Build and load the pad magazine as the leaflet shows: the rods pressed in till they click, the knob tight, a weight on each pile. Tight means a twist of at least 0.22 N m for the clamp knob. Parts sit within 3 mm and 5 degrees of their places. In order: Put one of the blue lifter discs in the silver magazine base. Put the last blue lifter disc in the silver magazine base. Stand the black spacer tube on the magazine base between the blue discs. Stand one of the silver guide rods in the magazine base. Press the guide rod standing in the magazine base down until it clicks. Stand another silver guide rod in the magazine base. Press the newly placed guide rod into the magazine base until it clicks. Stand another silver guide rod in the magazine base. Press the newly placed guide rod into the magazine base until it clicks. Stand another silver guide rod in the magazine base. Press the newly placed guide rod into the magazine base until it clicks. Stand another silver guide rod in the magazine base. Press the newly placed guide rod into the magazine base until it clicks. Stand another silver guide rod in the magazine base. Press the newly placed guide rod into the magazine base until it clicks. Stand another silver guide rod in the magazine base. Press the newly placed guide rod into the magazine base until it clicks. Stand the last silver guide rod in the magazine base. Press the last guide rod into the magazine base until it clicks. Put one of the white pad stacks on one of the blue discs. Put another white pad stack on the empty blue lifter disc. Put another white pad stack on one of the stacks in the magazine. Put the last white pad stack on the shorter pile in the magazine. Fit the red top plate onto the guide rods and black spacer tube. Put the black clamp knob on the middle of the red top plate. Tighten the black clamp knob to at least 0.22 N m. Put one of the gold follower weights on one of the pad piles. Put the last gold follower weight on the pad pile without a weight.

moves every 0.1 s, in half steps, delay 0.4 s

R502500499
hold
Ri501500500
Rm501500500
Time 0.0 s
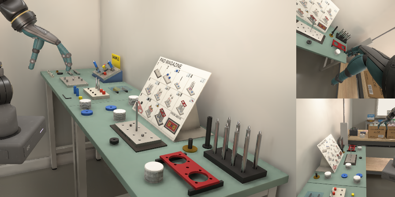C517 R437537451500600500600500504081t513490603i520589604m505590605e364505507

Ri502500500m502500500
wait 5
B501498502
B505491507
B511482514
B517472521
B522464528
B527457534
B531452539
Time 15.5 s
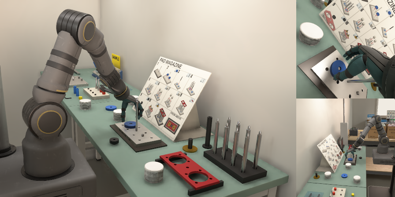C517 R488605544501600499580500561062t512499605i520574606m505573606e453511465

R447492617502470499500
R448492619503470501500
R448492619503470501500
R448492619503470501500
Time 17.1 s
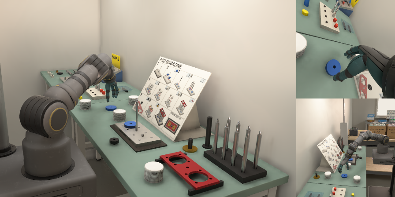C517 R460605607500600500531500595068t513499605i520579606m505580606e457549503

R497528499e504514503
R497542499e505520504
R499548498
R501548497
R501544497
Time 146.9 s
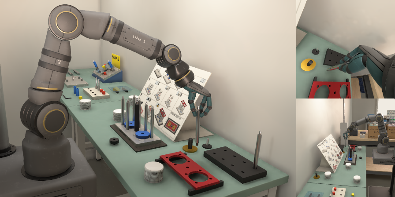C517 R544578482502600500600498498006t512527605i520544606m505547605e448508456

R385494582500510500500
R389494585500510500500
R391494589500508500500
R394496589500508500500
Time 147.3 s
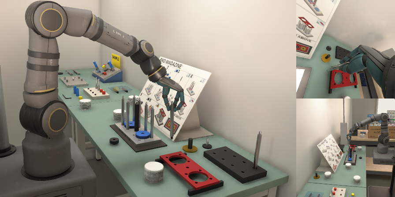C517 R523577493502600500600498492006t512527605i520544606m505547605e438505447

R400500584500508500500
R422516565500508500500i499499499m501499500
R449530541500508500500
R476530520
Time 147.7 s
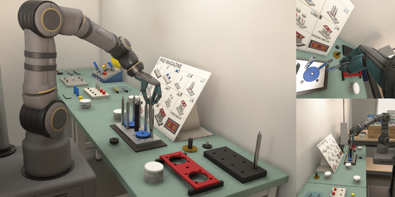C517 R505576507502600500599498487006t512527605i520544606m505547605e435505446

hold
hold
hold
hold
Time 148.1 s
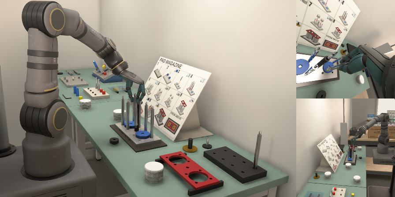C517 R493579517503600500598497482006t512527605i520544606m506548606e436505451

R502498499
hold
hold
R504498498
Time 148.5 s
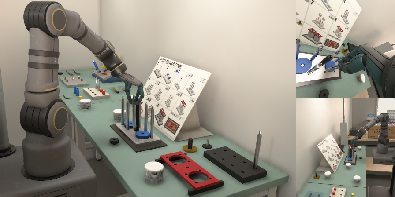C517 R492581518503600500598497482006t512527605i519544606m506548606e436506453

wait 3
R504504500497500504500
R504510500495498507500
R504514500496498509500
R504516500
R504518500
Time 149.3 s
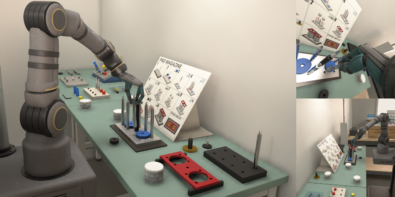C517 R492580518503600500598497482006t512527605i519544606m506548606e436506453

R502520499499500503500
R502518499
R502516499
R502516499
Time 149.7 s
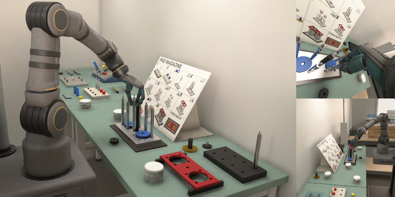C517 R493582518499600498598501482006t512527605i520544606m506548606e437506454

R502518499
R502514499
hold
hold
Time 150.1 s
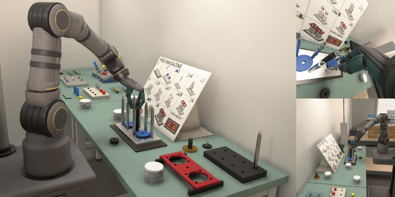C517 R493586518498600497598502482006t512527605i520544606m506548606e437506456

hold
R500500500500502500500t502506498i500499499
Rt501502500i500499500m500499500
Rt500499500i500501500m500501500
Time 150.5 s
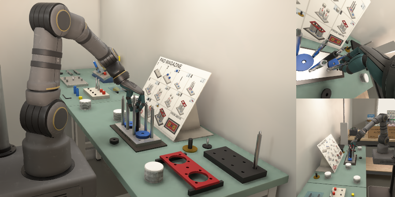C517 R493588518498600497598502482006t512527605i520544606m506548606e438506457

R501498497t500499500i500502501m500502500
R501490497502498499500t500498500i500503501m500503500
R498480496504498498500t500498500m500503500
R496472497504500495500t500495500i499507500m500505500
R496472497i499510499m500505499
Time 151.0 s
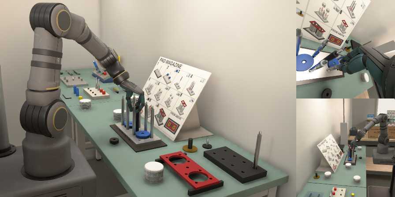C517 R493588518498600497598501482008t512526605i520545606m506548606e438506457

R499478498t501499500i500510500m500504500
R499488498502500499500t501502500i501508499
Ri501502498
hold
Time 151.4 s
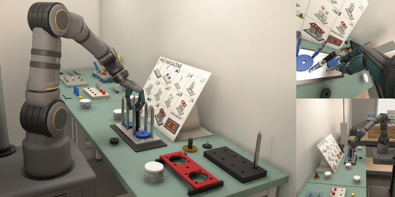C517 R492586518499600499598501482014t511523605i520548607m506551606e437506455

hold
hold
Rt500507500i500496501m500494500
hold
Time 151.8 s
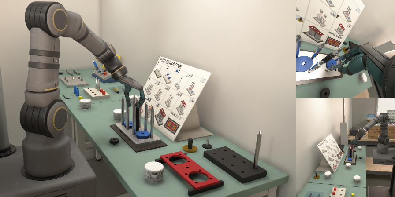C517 R492583518500600500598500482021t512523605i520557606m506555606e436506454

Rt500507499i500495500m500494499
Rt500507499i500493499m499494499
Ri500493500m500494500
Rm500495500
Rt500499500i500494500m500501500
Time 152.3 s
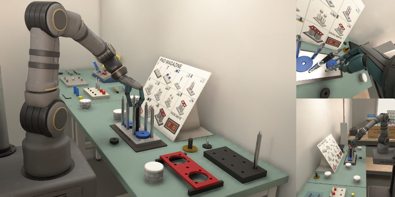C517 R492583518500600500598500482010t512529605i520552606m506551606e436506453

Rt501504499i500498499m499498499
Rt501508497i499497498m499496498
Rt501511496i498496497m500495497
R502504499t501509497m500496498
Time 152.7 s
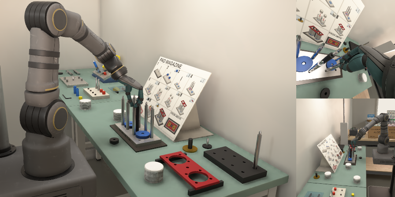C517 R492583518500600500598500482002t512532605i520547606m506546606e436506453

R502508499t501508498i499498498
R502514499t501507498i499497498m500497499
R502520499t501508497i499496498m500496498
R502524499t501509497
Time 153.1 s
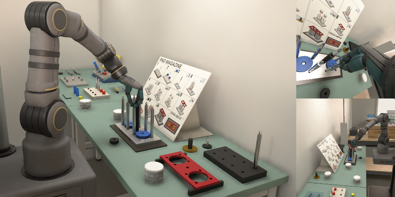C517 R492583518500600500598500482000t512532604i520545606m505546605e436506453

R503526501t501511496i499495498
R501526502
hold
R501520502
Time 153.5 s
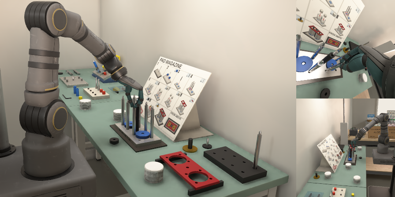C517 R492584517501600500598499482000t512533604i520546605m505545605e436506454

R500508500
R500500500
R501494502
R503490501
Rt501510497m499494498
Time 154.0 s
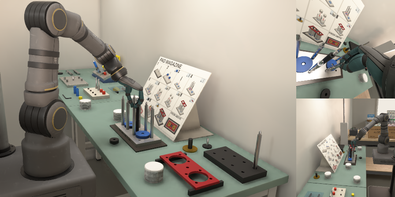C517 R492584517501600501598499482000t512533604i520545605m505545604e437506454

R503492501t501509497m499494497
hold
hold
Rt501508498i499496499m500496498
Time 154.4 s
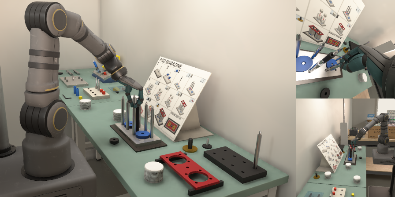C517 R492584517500600500598500482000t512533604i520546605m506546605e436506454

R502494499500502500500t500503499i500499499m500499499
Rt500499500i500501500m500501500
R502494499500500500500t500499500i500502500m500502501
R502480499t501498500i500502500m500504501
R507462496t501498500i500503500m500504500
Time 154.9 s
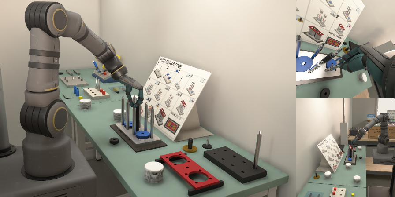C517 R492583518500600500598500482000t512533605i520546605m505545605e436506453

R531452481500498500500t500494500i500506500m500507500
R561458462t500490500i500510501m500510500
R592472443500496500500i500508500
R610484434500496500500i500505500
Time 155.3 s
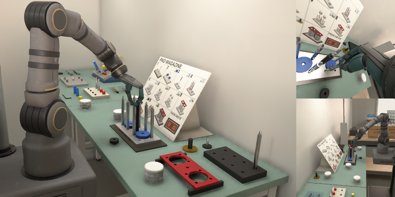C517 R492581518501600500598499482004t512531605i520547605m505547606e436506453

R619492429500494500500
R622496427
R624498426500496500500
R624498426500496500500
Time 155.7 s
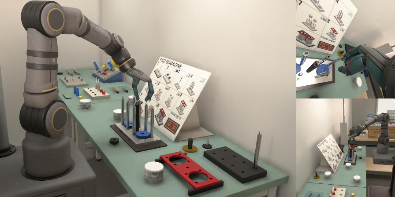C517 R502575512500600500599500483022t512522605i520556605m505557605e436505450

R624496426
R622496427501496497500
R622496427501496497500
R622496427501494497500
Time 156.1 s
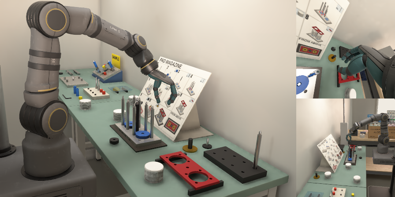C517 R521574500500600500599500486024t512521605i520557605m505558606e438505450

R622496427
R624496426500496500500e576530532
R622496427500496500500
R622498427
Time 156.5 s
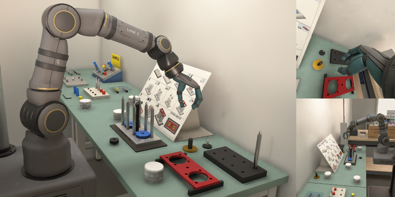C517 R541573488500600500599500488024t512521605i520557605m505558606e445507455

R622498427501496497500
R620498428502496499500
R619500431502494499500
R612504435
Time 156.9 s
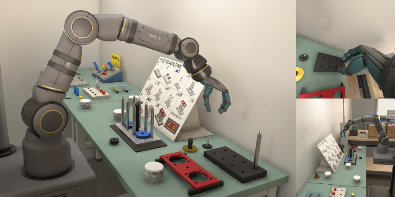C517 R561573476499600500600501490024t512521605i520557605m505558606e457511460

R586520449502496499500
R557534467
R528532485501498497500
hold
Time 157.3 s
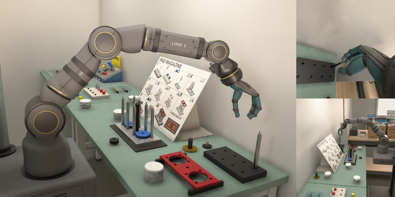C517 R581572465499600500600501493024t512521605i520557605m505558606e474521459

hold
hold
hold
hold
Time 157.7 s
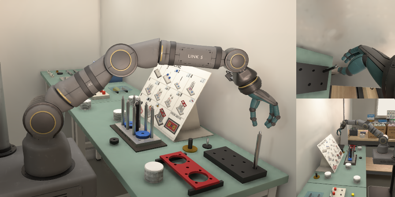C517 R590577459500600500600500494024t512521605i520557605m505558606e485532455

hold
hold
R498500501
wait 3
R500512500
R502528499498498501500
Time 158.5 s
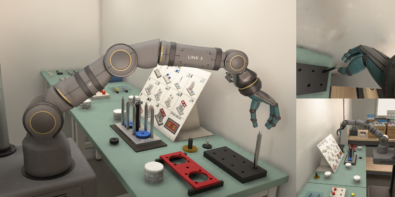C517 R590577459500600500600500495024t512521605i520557605m505558606e485532455

R500542500
R500550500
R500548500
R500544500
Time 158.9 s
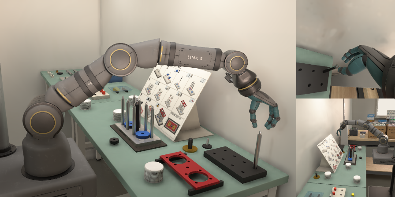C517 R590578459500600500600500495024t512521605i520557605m505558606e485532455

R500530500
hold
hold
hold
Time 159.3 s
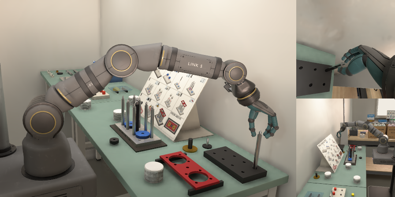C517 R590586459500600499600500495024t512521605i520557605m505558606e486533456

hold
Rt500506500i500496500m501494500
hold
Ri500496500
Rt500505500i500496500m500494500
Rt500505500i500496500m500494500
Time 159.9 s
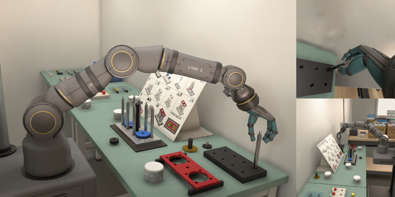C517 R590589459500600499600500495024t512521605i520557605m505558606e486533456

Ri500496500m500494500
Rt501500500i500495500m500498499
Ri500495500
Rt500500499i500495500
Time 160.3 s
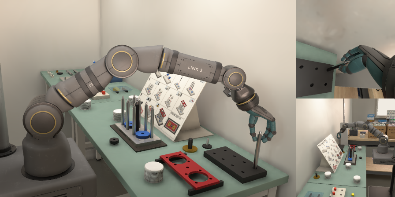C517 R590589459500600499600500495013t512527605i520553605m506552606e486533456

Rt500506498i500500499m499497499
Rt500509498i499500499m499496499
Rt501508498
Rm500497499
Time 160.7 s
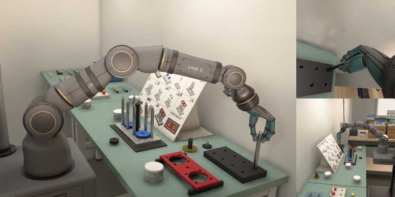C517 R590589459500600499600500495008t513527605i520548606m506548606e486533456

Rt500505499i500497499
hold
hold
R499488498
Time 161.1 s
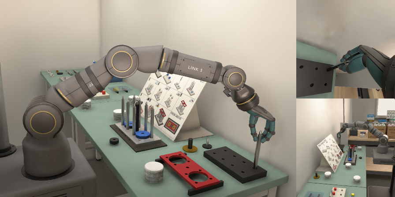C517 R590589459500600499600500495006t513529604i520549605m505547605e486533456

R499474498
R500452500
R491442505500502500500
R461448521500506500500
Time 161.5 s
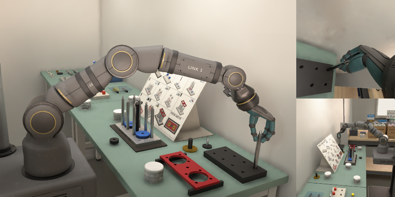C517 R590589459500600499600500495006t513529605i521549605m505547605e486533456

R423464539500508500500
R393480554500510500500t500506498i499497499m500496498
R380488560500508500500
R377494562500508500500
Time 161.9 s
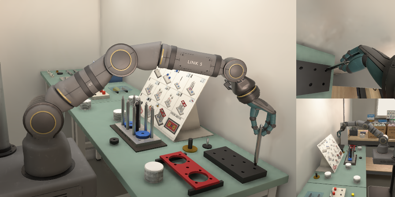C517 R589582459500600499600500495006t513529605i521549605m505547606e485532456

R375494563500510500500
R375494563500510500500
R375494563500510500500
R377496562500510500500
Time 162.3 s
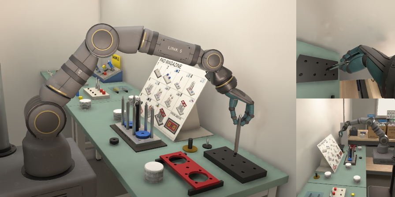C517 R573578468501600499599499490006t513529605i520549605m506547605e472520460

R377496562500510500500
R377494562500510500500
R377494562498510501500
R377494562498510501500
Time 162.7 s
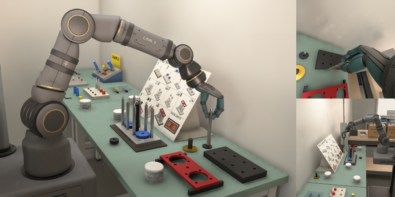C517 R553578478502600499599498485006t513529605i520548605m506547605e455511461

R377494562498510501500
R377494562500510500500
R377494562500510500500
R379494563500510500500
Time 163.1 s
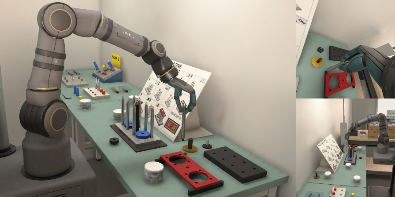C517 R533577489502600499598498479006t513529605i520548605m506547605e443506454

R386500559500508500500
R413514545498508501500
R443530529498506501500
R474530514
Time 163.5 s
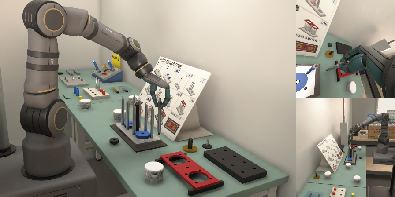C517 R512576499502600499597497474006t513529605i520548605m506547605e437505447

R489518506
hold
hold
hold
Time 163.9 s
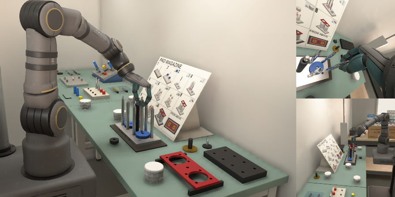C517 R499579506503600499595497470006t513529605i520548605m506547605e436505447

hold
hold
hold
R504498498
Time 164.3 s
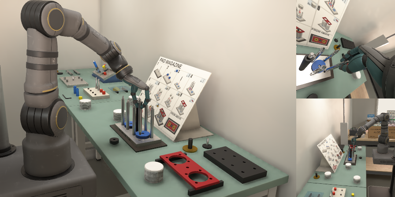C517 R498581507502600498595497470006t513529605i520548605m506547605e436505449

hold
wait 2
R500504500
R499510498
R497516499
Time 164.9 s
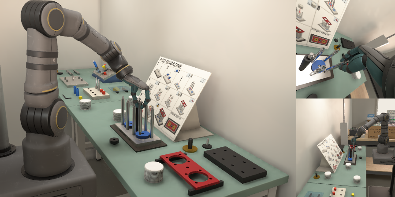C517 R498581506502600498595497470006t513529605i520548605m506547605e436505448

R499518498
R499518498
R502516499
R502516499
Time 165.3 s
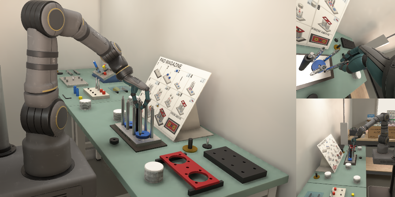C517 R498581506502600498595497470006t513529605i520548605m506547605e436505449

R502516499
R502518499
R502518499
R502514499
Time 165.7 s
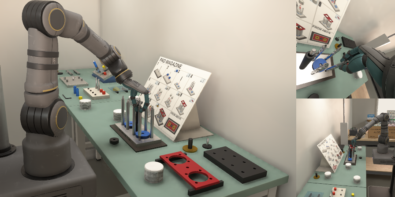C517 R497585506502600498595497470006t513529605i520548605m506547605e436505450

hold
hold
hold
R502500499500502500500t500504499i499498499m500497499
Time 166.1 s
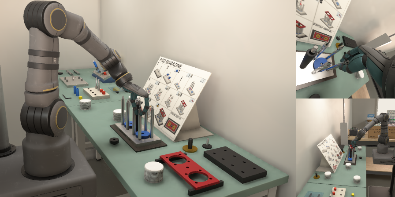C517 R497588506502600498595497470006t513529605i520548605m506547605e437505451

Rt500501500i500499500m500499500
Rt500499500i500501500m500501500
R502498499t500499500i500502500m500501500
R502490499501500502500t500498500i500502500m500502500
R502480499t500498500i500503500m500503500
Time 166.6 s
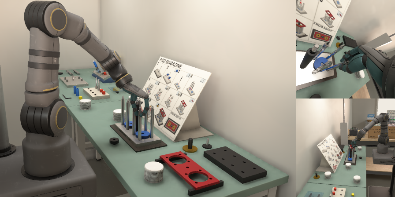C517 R497588506502600498595497469007t513529605i520549605m506547605e437505452

R504472498502500504500t500495500i500505500m500507500
R504470498502500504500t500497500i500504500
R504478498502500504500
hold
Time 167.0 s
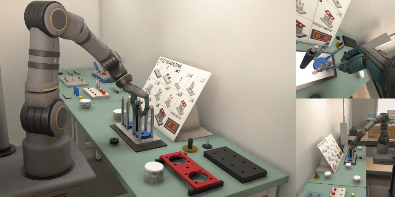C517 R497588506502600499595498469010t513527605i520551605m506549606e437505452

hold
hold
hold
Rt500507500i500495500m500494500
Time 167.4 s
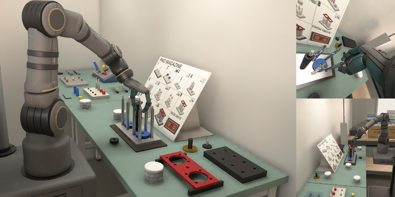C517 R498584506500600500595500469019t512524605i520555605m506555606e436505450

hold
Rt500507500i500495500m500494500
Rt500506500i500494500m500494500
Rt500506500i500495500m500494500
Rt500506500i500494500m500494500
